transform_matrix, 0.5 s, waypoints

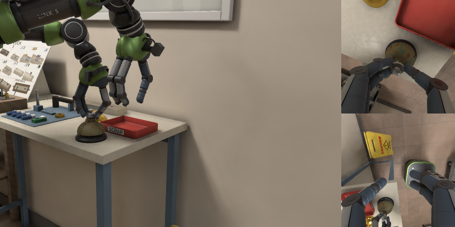R 457 -364 1054, -7 -1 -100, -98 -16 7, 45, tips 0 -31 146, 12 30 146, -12 30 146. L 499 -117 961, -5 10 -99, 45 -89 -12, 20, tips 0 19 145, 12 -18 146, -12 -18 147. Base. Camera 11 -927 1196, 70 68 -24, 70 -71 4
right matrix: 0.164 -0.984 -0.071 0.457 -0.986 -0.164 -0.010 -0.364 -0.001 0.072 -0.997 1.054; gripper: 0.045; thumb: 0.000 -0.031 0.146; index: 0.012 0.030 0.146; middle: -0.012 0.030 0.146
left matrix: 0.894 0.446 -0.050 0.499 0.449 -0.888 0.105 -0.117 0.002 -0.116 -0.993 0.961; gripper: 0.020; thumb: 0.000 0.019 0.145; index: 0.012 -0.018 0.146; middle: -0.012 -0.018 0.147
base: 0.000 0.000 0.000

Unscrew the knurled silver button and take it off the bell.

right matrix: 0.164 -0.984 -0.071 0.457 -0.986 -0.164 -0.010 -0.364 -0.002 0.072 -0.997 1.054; thumb: 0.000 -0.031 0.145; index: 0.012 0.031 0.146; middle: -0.012 0.031 0.146
left matrix: 0.762 -0.644 0.068 0.496 -0.648 -0.758 0.081 -0.117 0.000 -0.106 -0.994 0.963; gripper: 0.027; thumb: 0.000 0.022 0.145; index: 0.012 -0.022 0.146; middle: -0.012 -0.022 0.147
